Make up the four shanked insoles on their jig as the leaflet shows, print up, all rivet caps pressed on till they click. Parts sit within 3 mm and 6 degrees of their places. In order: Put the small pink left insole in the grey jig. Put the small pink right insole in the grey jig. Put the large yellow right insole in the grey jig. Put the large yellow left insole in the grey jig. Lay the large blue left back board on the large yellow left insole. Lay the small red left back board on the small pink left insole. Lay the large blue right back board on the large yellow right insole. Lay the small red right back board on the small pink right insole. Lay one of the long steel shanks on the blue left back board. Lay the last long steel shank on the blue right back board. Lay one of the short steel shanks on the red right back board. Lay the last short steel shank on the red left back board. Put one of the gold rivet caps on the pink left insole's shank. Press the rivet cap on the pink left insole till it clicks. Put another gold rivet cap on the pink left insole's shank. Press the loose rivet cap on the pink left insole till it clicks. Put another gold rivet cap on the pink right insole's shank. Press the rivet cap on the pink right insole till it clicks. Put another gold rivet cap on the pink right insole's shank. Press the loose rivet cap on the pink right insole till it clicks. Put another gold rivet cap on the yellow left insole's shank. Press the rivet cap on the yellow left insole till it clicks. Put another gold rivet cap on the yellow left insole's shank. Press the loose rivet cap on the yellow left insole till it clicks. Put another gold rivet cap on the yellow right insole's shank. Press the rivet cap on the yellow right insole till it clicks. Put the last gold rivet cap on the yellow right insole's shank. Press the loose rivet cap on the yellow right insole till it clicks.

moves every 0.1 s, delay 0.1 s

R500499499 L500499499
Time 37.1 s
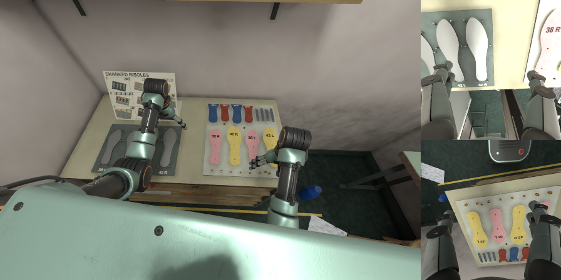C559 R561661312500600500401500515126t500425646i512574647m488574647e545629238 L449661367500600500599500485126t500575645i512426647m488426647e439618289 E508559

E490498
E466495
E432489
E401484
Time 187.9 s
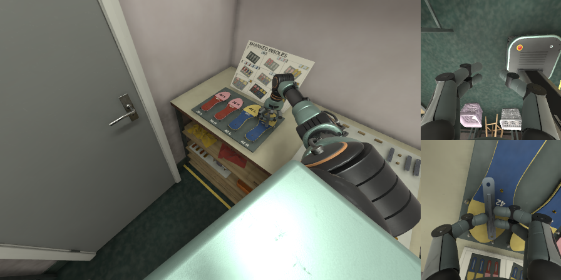C552 R578658408500600500406500534009t500486629i512513631m488513631e581593329 L416686220492599490586512549030t500524645i512477647m488477647e462619158 E464552

hold
hold
hold
R491498499500503500500
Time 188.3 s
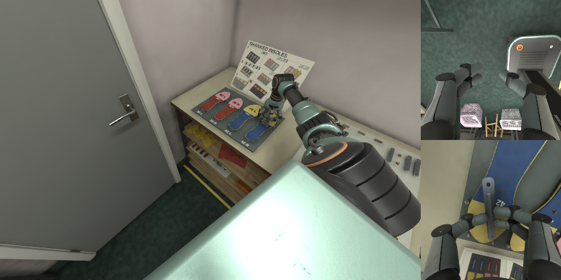C552 R578658408500600500406500534009t500486629i512513631m488513631e580593329 L416685220491599490586512549030t500524645i512477647m488477647e462619158 E464552

R481498500500506500500
R467498503500510500500
R456498504500514500500
R447498505500517500500
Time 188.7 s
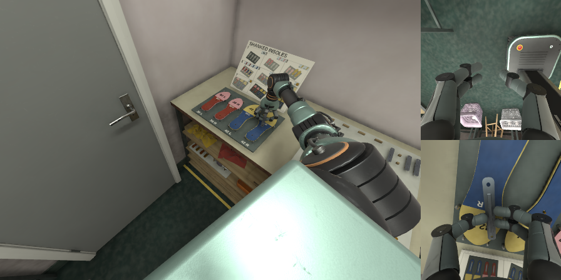C552 R568658409500600500410500544009t500486629i512513631m488513631e573596331 L416686220491599490586512549030t500524645i512477647m488477647e462619158 E464552

R444499505500518500500
R450500504500516500500
R459502502500513500500
R476503501500508500500
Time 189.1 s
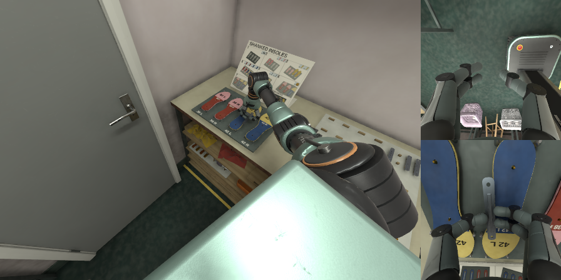C552 R547659412500600500424500565009t500486629i512513631m488513631e560599334 L417686220491599490586512549030t500524645i512477647m488477647e462619158 E464552

R487504500501504501500
R496502500
R499500499500500500500
hold
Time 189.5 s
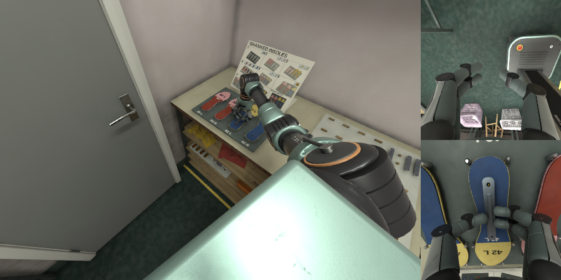C552 R542660412500600500428500569009t500486629i512513631m488513631e557599334 L416686220491599490586512549030t500524645i512477647m488477647e462619158 E464552

hold
hold
hold
hold
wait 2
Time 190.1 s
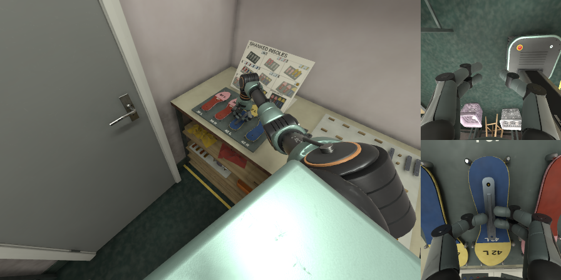C552 R542660412500600500427500569009t500486629i512513631m488513631e556599334 L416686220491599490586512549030t500524645i512477647m488477647e462619158 E464552

R501499499
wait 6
R500499499
R500501499501501500500
R500503499
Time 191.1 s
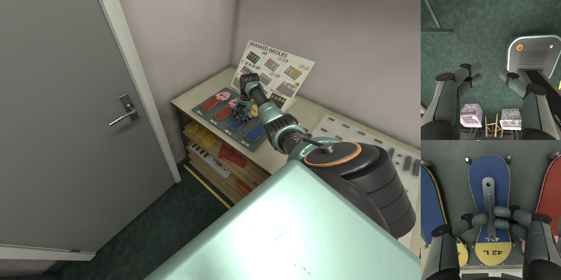C552 R542661412500600500428500569009t500486629i512513631m488513631e557599334 L416686220491599490586512549030t500524645i512477647m488477647e462619158 E464552

R500503499
R500503499
R500503499
R500502498
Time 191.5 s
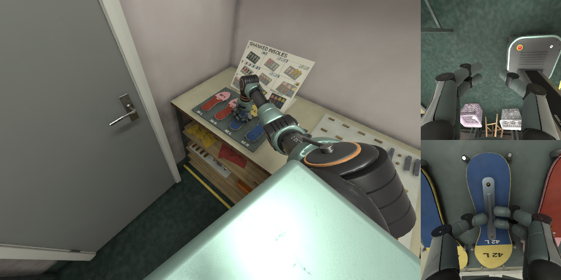C552 R542663412500600500428500569009t500486629i512513631m488513631e556599334 L416686220491599490586512549030t500524645i512477647m488477647e462619158 E464552

hold
R500498499
hold
hold
